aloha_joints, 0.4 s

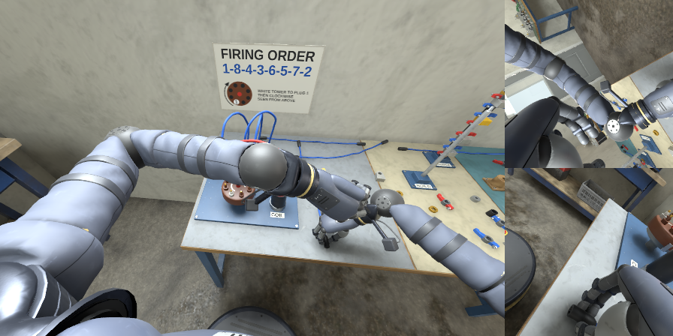R joints 41 46 -62 96 92 -68 -63, 428 -153 15, -7 -1 -100, -15 99 0, 11, tips 15 33 124, 24 59 125, 6 59 125, -9 41 58, -21 40 53. L joints 76 26 -78 130 50 -49 -50, 408 -117 304, 77 -50 -39, 61 75 25, 26, tips 15 -26 124, 24 -68 126, 6 -67 125, -10 -40 66, -21 -39 60. Torso joints 708. Base. Camera 127 19 638, 65 16 -74, 24 -97 0
[1.321, 0.457, -1.362, 2.269, 0.873, -0.846, -0.876, 0.27, 0.015, -0.026, 0.124, 0.024, -0.068, 0.126, 0.006, -0.067, 0.125, -0.010, -0.040, 0.066, -0.021, -0.039, 0.060, 0.720, 0.802, -1.074, 1.672, 1.609, -1.184, -1.103, 0.11, 0.015, 0.033, 0.124, 0.024, 0.059, 0.125, 0.006, 0.059, 0.125, -0.009, 0.041, 0.058, -0.021, 0.040, 0.053, 0.708, 0.000, 0.000, 0.000]

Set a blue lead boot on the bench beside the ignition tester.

[1.319, 0.464, -1.385, 2.257, 0.908, -0.835, -0.904, 0.68, 0.015, -0.007, 0.124, 0.024, -0.087, 0.126, 0.006, -0.087, 0.125, -0.010, -0.041, 0.066, -0.021, -0.039, 0.059, 0.741, 0.799, -1.057, 1.661, 1.657, -1.225, -1.088, 0.00, 0.017, 0.055, 0.116, 0.022, 0.047, 0.120, 0.005, 0.050, 0.120, -0.010, 0.042, 0.056, -0.021, 0.041, 0.052, 0.708, 0.000, 0.000, 0.000]
